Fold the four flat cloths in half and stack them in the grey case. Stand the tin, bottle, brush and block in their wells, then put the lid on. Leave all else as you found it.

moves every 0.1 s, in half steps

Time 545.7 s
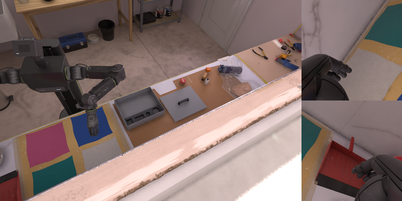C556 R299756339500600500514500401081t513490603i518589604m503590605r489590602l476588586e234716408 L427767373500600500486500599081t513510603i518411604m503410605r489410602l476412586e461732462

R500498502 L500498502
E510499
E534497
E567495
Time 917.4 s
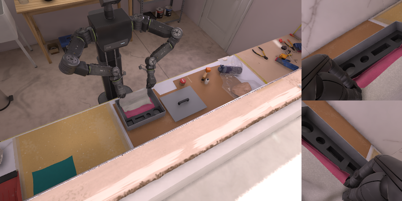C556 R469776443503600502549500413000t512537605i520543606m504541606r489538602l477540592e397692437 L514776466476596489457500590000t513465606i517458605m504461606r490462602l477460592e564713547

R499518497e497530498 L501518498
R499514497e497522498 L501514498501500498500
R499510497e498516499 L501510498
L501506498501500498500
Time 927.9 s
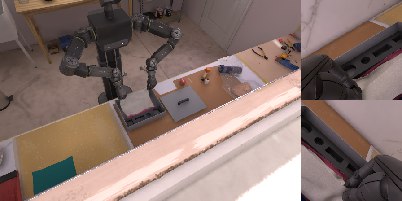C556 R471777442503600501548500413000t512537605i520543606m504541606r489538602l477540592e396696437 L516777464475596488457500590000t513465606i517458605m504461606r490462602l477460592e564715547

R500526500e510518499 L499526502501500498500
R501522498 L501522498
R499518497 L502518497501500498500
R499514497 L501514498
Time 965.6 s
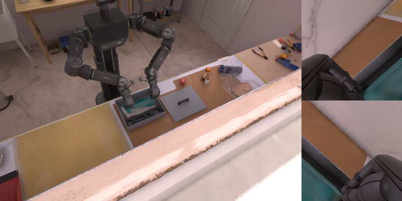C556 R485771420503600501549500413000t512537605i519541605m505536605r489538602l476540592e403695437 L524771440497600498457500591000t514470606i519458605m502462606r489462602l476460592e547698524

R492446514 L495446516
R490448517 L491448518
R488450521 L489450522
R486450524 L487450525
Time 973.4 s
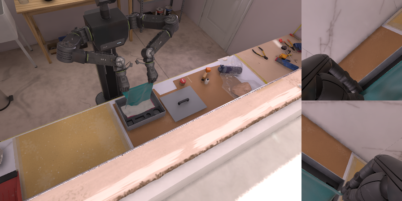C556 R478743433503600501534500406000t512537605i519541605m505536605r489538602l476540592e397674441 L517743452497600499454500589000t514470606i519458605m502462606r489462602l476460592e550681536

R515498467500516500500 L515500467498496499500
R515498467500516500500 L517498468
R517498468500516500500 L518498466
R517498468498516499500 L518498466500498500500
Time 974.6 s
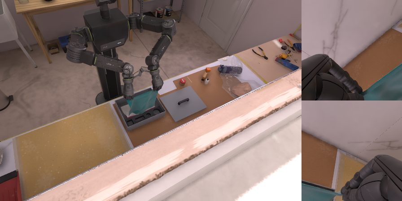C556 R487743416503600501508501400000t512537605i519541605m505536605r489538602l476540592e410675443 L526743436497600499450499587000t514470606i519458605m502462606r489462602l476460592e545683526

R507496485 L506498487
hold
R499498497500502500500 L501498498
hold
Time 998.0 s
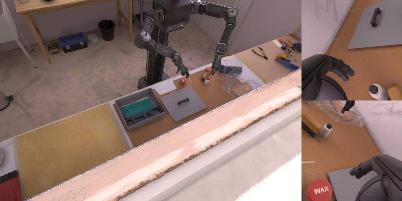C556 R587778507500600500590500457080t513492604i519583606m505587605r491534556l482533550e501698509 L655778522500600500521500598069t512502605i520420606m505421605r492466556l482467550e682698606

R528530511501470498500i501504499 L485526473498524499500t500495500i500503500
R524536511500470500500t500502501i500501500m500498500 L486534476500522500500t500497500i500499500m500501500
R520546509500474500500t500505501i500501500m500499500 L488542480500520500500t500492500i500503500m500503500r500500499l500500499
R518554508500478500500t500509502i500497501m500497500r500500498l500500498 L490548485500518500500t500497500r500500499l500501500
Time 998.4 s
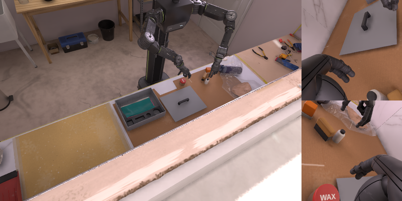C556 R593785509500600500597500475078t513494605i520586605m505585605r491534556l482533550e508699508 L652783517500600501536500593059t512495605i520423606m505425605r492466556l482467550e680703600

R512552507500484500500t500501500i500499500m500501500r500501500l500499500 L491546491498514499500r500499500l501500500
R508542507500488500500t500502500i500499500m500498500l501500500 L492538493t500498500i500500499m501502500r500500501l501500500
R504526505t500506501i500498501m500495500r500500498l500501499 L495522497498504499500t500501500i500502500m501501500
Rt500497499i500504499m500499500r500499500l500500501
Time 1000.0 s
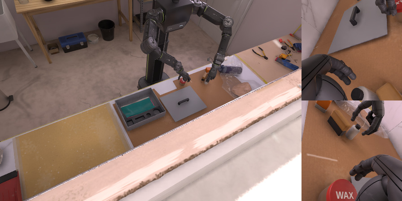C556 R595798510500600500599500483070t513499605i520582606m505581605r492534555l482533549e512709508 L651797515500600500542500591049t513491605i520429606m506430605r492466555l483467550e677714597

R499524502t500506501i500497501m500496500r500500499l501500500 L498528503t500494500i500502500m500503500r500499500e490522492
Rt500499500i500501500m500499500r500499500l501500500 L498518503t500502500i500501500m500499500r500500501l500500501e493514492
R499508502t500504500i500498500m500497500r500500499 L498508503500500500500
R498502503t500509500i500495500m500495500r500500498l500500498 Lm500499500
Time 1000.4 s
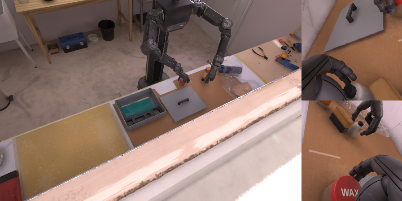C556 R595802509501600500599499483066t513501605i520582606m505579605r492534555l482533550e512712508 L651802515500600500542500591044t512488605i520432606m506431605r492466556l482467550e676717596

Rt500514500i500493501m500494500 Lt500502500
Rt500493499i500501499m500504500r500500501l500500501
hold
Rt500488499
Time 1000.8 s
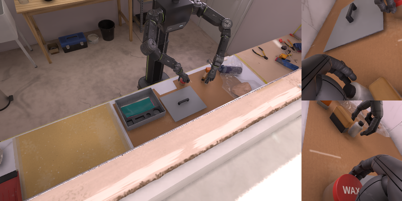C556 R594802510501600500599499483064t513502605i520579606m505579606r492534555l482533549e512712508 L651802515500600500542500591046t512490605i520432606m506431605r492466556l482467550e676716596

Rt500502500i500497500m500496500r500500501 Lt500495500i500505500m500505500
Rt500504500i500495500m500495500
Ri500495500m500495500 Lt500495500i500505500m500505500
Rt500503500i500495500m500495500 Lt500496500i500506500m500505500
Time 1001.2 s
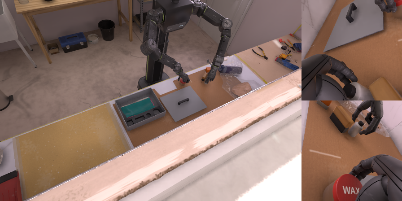C556 R594802510501600500599499483061t513502605i520576605m505576606r492534556l482533550e512712508 L651802515500600500542500591038t512486605i520436606m506436605r492466556l482467550e676716596

Rt500504500i500495500m500495500 Lt500496500i500506500m500505500
Ri500495500m500495500 Lt500496500i500506500m500505500
Rt500503500i500495500m500495500 Lt500495500i500506500m500506500
Rt499500500i500495500m500495500 Lt500500499i500501500m500503500
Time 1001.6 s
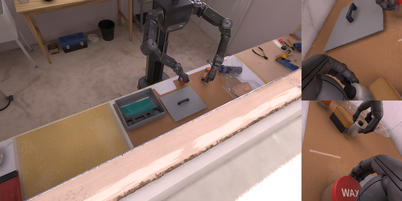C556 R594802510501600500599499483052t513506605i520570605m505570606r492534556l482533550e512712508 L651802515500600500542500591028t512482605i520443606m506442606r492466556l482467550e676716596

Rt500503500i500499500m500499499 Lt501493499i500504499m500503499r500500499l500500499
Rt500512500i500497500m500497499r500500498l500500498 Lt501485497i499507498m499505498r500500497l500500498
Rt501520498i500494499m500494498 Lt502479495i499509497m499507497l501500498
Rt501519498i499492499m500492498r500500497l501500498 Lt502481495m499508497r500500497l501499498
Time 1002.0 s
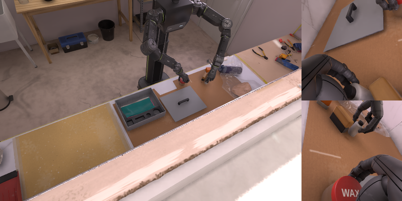C556 R594802510501600500599499483049t513507605i520569605m505569605r492534554l482533549e512712508 L651802515500600500542500591026t513481605i520444606m505443606r492466554l482467548e676716596

Rt501519498i499490499m500490498l501500498 Lt502480494i499511497m500510496l501499498
Ri499489499m500489498r500500498 Lr500500498l500500498
Rr500500498l500500498 Lt501481495r500500498l500500498
R499498502r500500498l500500498
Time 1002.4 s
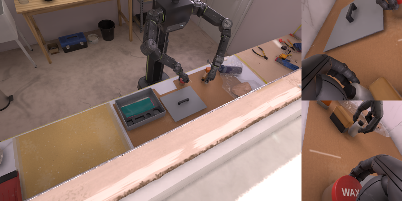C556 R594802510501600500599499483048t513508605i520569605m505569605r492534551l483533546e512712508 L651802515500600500542500591025t513481604i521444605m505443605r492466551l482467546e676716596

Lr500500498l500500498
Rm500490498r500500498l500501498
hold
Lm500509497r500499498l500499499
Rt502519497r500501499l500501499
hold
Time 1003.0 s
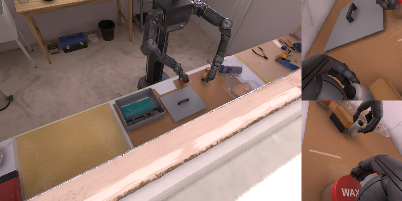C556 R595802510501600500599499483048t513508605i520569605m506568605r492534549l482534544e512712508 L651802515500600500542500591025t512481605i521444605m506443605r492466548l482466543e676716596

hold
Rt501519498r499501499 Lt502481495r499499499l500499499
hold
hold
R499494502 L498490503
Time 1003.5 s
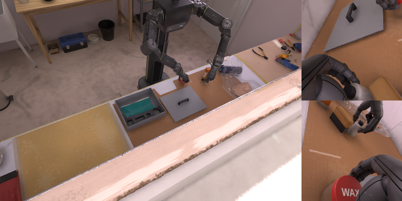C556 R595802510501600500599499483048t513508605i520568605m506568605r491535548l482535543e512712508 L651802515500600500542500591025t512481605i521444605m506443605r491465547l482465543e676716596

R499488502 L498480503
R496478503 L499468502
R496470503 L499456502
R499462502 L500444504
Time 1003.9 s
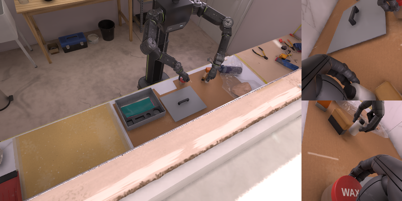C556 R594799509501600500599499483048t513508605i520568605m506568605r491535548l482535543e511710508 L651797515500600500542500591025t512481605i521444605m506443605r491465547l482465542e677714597

R499456502 L503434506
R502452501 L509430509e514458519
R503450499 L514432512
R504450497e502460497 L519444515t503481495r500499500
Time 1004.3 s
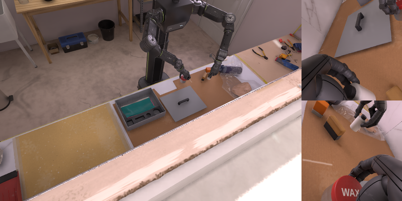C556 R595791509501600500599499483048t513508605i520568605m506568605r491535548l482535543e511704508 L653786516500600500542500591025t512481605i521444605m506443605r491465547l482465542e679707600

R503452495 L522456519
R504456493e497476501 L526468523500498500500
R504462489e497478501 L529472530
R503468483e497486501 L534478537500496500500
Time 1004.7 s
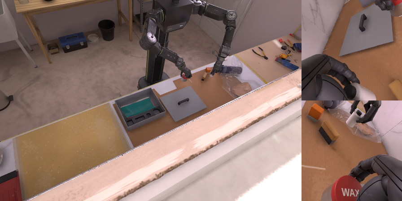C556 R596784507501600500599499483048t513508605i520568605m506568605r491535548l482535543e510699508 L658780520500600500541500591025t513481605i521444606m506443605r491464547l482465542e682704605

R497472476e495492502 L539480545500494500500
R495474468e495492502 L543484551500492500500
R494476462499498502500e490498501 L547486556500492500500
R493480459e490500501 L547488556502492501500
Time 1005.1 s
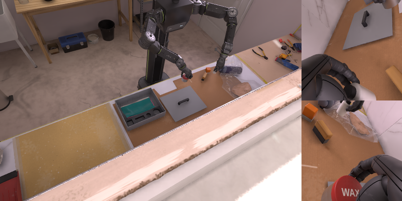C556 R595781503500600500599499483048t513508605i520568605m506568605r491535548l482535543e508698508 L664778527500600500538500593025t513481605i521444606m506443605r491464547l482465542e685702614

R493486459e497500501 L543492554502492501500
R493490467500500500500e497504501 L537496545e505498544
R494492474t500519498m500491499r500501499e500506500 L526496535500494500500
Re500504500 L516496520
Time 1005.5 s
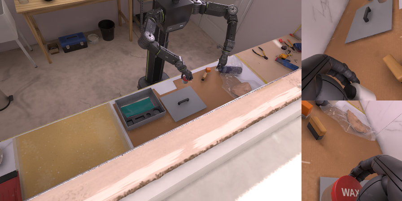C556 R594779496500600500599500484048t513508605i520568605m506568605r491535547l482535543e507698508 L671777534500600500534500594025t513481605i521444606m506443605r491464547l482465542e687702623

R497498494
hold
hold
hold
hold
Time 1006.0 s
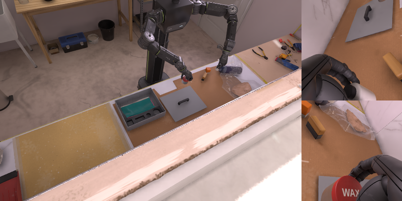C556 R594779495500600500599500484048t513508605i520568605m506568606r491536547l482535543e507698508 L672777535500600500533500594025t513481605i521444606m506443605r491464547l482465542e688702624

B500498500
B500493500
B500485501
B501477501
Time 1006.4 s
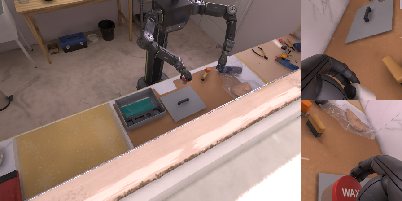C556 R591779494499600500599500484048t513508605i520568605m506568606r491536547l482535543e504698507 L669777534499600500533500594025t513481605i521444606m506443605r491464547l482465542e685702623

B501470501
B501463501
B501456501
B501450502
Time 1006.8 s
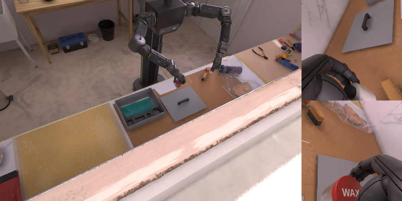C556 R576779485500600500599500484048t513508605i520568605m506568606r491536547l482535543e490698498 L654777525500600500533500594025t513481605i521444606m506443605r491464547l482465542e671702615

B501445502
B501441502
B501437502
B501434502
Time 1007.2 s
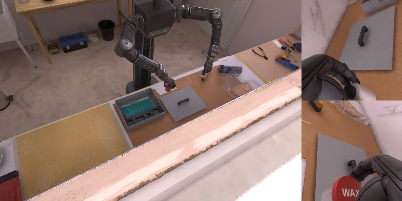C556 R554779471500600500599500485048t513508605i520568605m506568606r491536547l482535543e469698485 L631777512500600500532500595025t513481605i521444606m506443605r491464547l482465542e649702603

B502433502
B502432502
B501432502
B501433502
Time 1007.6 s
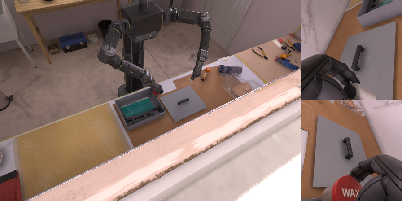C556 R532779458500600500599500485048t513508605i520568605m506568606r491536547l482535543e444698470 L609777499500600500532500595025t513481605i521444606m506443605r491464547l482465542e623702588

Lt501480495i497511497 B502435502
Rt502519498m499491498 B502437502
B501441502
B501446502
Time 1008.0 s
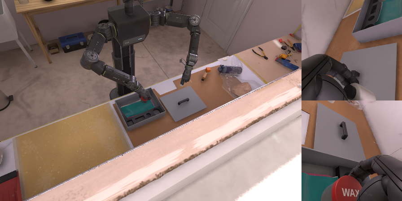C556 R507779442500600500599500486048t513508605i520568605m505568605r491536547l482535543e422698455 L583777484500600500531500595025t513481605i519444606m506443605r491464547l482465542e600702575

B501451502
B501457502
B501463501
B500470501
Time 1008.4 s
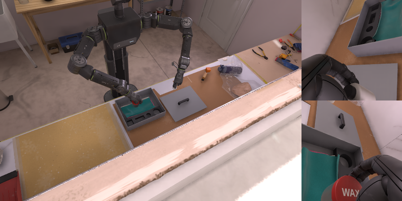C556 R492779433500600500599500486048t514508605i520568605m505568605r491536547l482535543e406698445 L568777475500600500531500595025t513481605i519444606m506443605r491464547l482465542e583702565

B500478501
B500486500
hold
hold
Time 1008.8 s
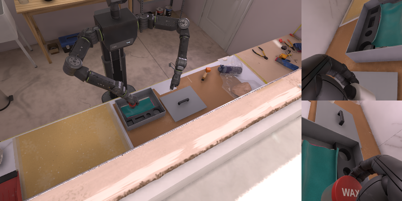C556 R487779430500600500599500487048t514508605i520568605m505568605r491536547l482535543e400698441 L564777473500600500531500595025t513481605i519444606m506443605r491464547l482465542e577702562

hold
hold
Rt500519498
hold
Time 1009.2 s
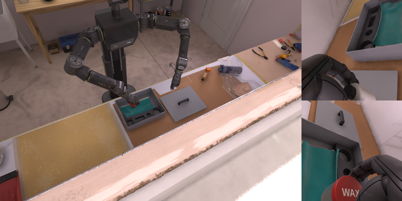C556 R488779431500600500599500487048t513508605i520568605m505568605r491536547l482535543e400698441 L565777473500600500531500595025t513481605i519444606m506443605r491464547l482465542e578702562

hold
hold
hold
R511498502
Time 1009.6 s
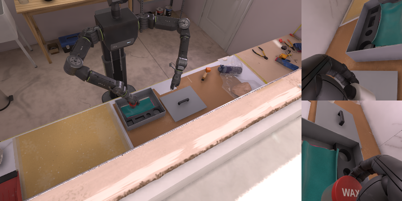C556 R488779431500600500599500486048t513508605i520568605m505568605r491536547l482535543e400698441 L565777473500600500531500595025t513481605i519444606m506443605r491464547l482465542e578702562

R522500502500502500500
R544500500500504500500
R562500502500506500500
R578500502
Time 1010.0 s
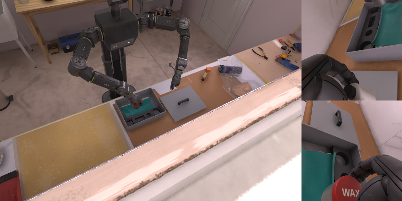C556 R496779430500600500599500484048t513508605i520568605m505568605r491536547l482535543e406699441 L564777473500600500531500595025t513481605i519444606m506443605r491464547l482465542e578702562

R584500503498506499500
R587502503498506499500e586512504 Lt500480494i499511497
R585502502498506499500e588510508
R585502502499506497500
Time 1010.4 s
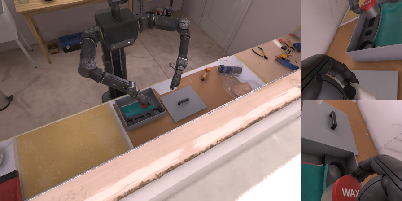C556 R510780430499600500598501481048t513508605i520568605m505568605r491536547l482535543e419701441 L565777473500600500531500595025t511481605i520444606m506443605r491464547l482465542e578702562

R585504502501506498500
R583506501
R582510500498506499500 Lt503481495
R576518501
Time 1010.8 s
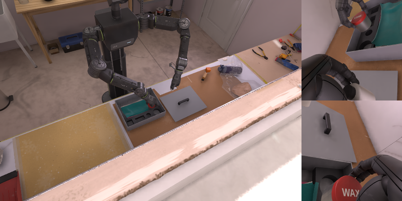C556 R522781430499600501598501479048t513508605i520568605m505568605r491536547l482535543e433705444 L565777473500600500531500595025t511481605i520444606m506443606r491464547l482465542e578702562

R569524501498504499500
R556524500
R541520501
R523512500498502499500
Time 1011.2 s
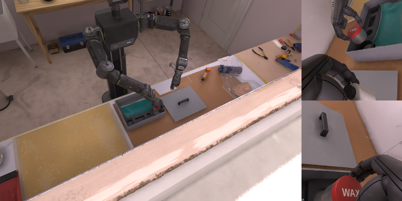C556 R534785430499600501597501477048t513508605i520568605m505568605r491536547l482535543e443711448 L565777473500600500531500595025t512481605i520444606m506443605r491464547l482465542e578702562

hold
hold
hold
hold
R498506503499500497500
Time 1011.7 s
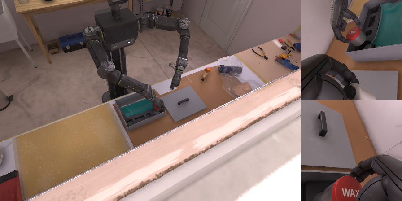C556 R535786430499600500597501477048t513508605i520568605m505568605r491536547l482535543e445712449 L565777473500600500531500595025t512481605i520444606m506443605r491464547l482465542e578702562

R498512503
R496520502t499519498m501491498
R497524501
R496528500
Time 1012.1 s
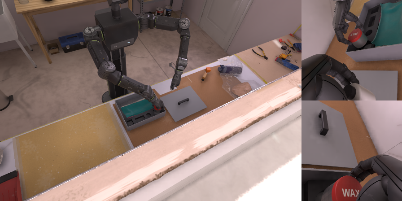C556 R535789430500600500597500477048t512508604i520568605m505568605r491536547l482535543e445714450 L565777473500600500531500595025t512481605i520444606m506443605r491464547l482465542e578702562

R496528502
R495526501t502519498
R496520502e511512509 Lt503480495
R496514502e509506508
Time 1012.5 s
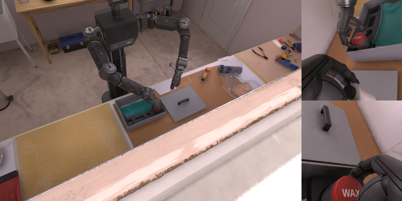C556 R535794430500600500597500477048t512507604i520568605m506568605r491536547l482535543e446718451 L565777473500600500531500595025t512481605i520444606m506443605r491464547l482465542e578702562

R496504502e507504504
hold
hold
hold
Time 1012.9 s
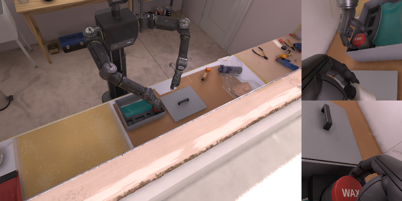C556 R535795430500600500597500477048t512507604i520568605m506568605r491536547l482535543e447718451 L565777473500600500531500595025t513481605i520444606m506443605r491464547l482465542e578702562

Rt503519498
hold
R495496501
hold
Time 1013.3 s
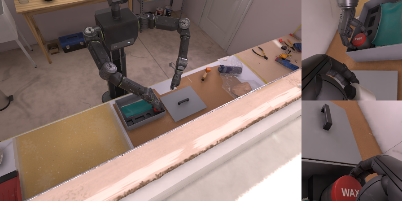C556 R535795430500600500597500477048t513507605i520568605m506568605r491536547l482535543e447718451 L565777473500600500531500595025t513481605i520444606m506443605r491464547l482465542e578702562

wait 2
R496498502
R496500502
R498504503
R497506505
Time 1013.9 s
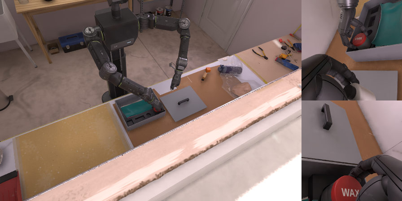C556 R535795430500600500597500477048t514507605i520568605m506568605r491536547l482535543e446718451 L565777473500600500531500595025t513481605i520444606m506443605r491464547l482465542e578702562

R495510504
R495510504
R496512502
R496514502
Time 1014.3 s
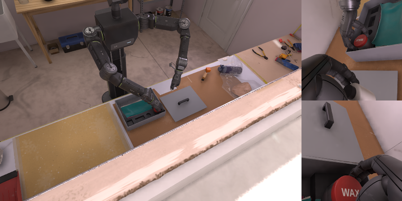C556 R535797430500600500597500477048t514507605i520568605m506568605r491536547l482535543e447720452 L565777473500600500531500595025t513481605i520444606m506443605r491464547l482465542e578702562

R496516502
R496514502
R496512502
R495510501
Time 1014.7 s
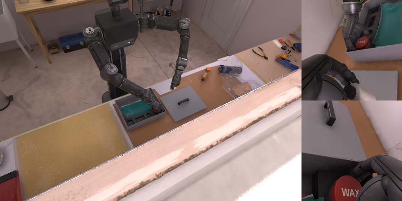C556 R535800430500600500597500477048t514507605i520568605m506568605r491536547l482535543e447722453 L565777473500600500531500595025t513481605i520444606m506443605r491464547l482465542e578702562

hold
hold
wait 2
R498498503t500510500i499495500m500496500
Rt500501500i500499500m500499500
